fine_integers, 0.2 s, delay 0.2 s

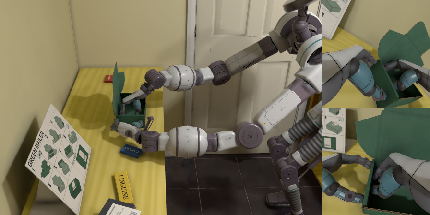R 992 110 831, 7 42 -91, 99 -17 0, 20, tips 21 38 153, 31 78 155, 6 78 154. L 995 157 848, 0 -95 -30, -100 1 -4, 99, tips 21 1 153, 30 -118 155, 6 -118 155. Base. Camera 835 1729 1902, 0 -85 -52, -100 1 -1
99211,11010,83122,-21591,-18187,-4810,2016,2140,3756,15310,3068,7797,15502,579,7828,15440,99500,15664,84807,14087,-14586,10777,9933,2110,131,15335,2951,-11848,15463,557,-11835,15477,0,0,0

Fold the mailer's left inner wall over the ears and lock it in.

99288,11041,83028,-21540,-18237,-4778,2021,2101,3765,15321,3159,7779,15464,580,7834,15437,99535,15573,84685,14072,-14601,10740,8404,2119,-746,15515,2991,-11069,15572,557,-11454,15477,-1,0,-1
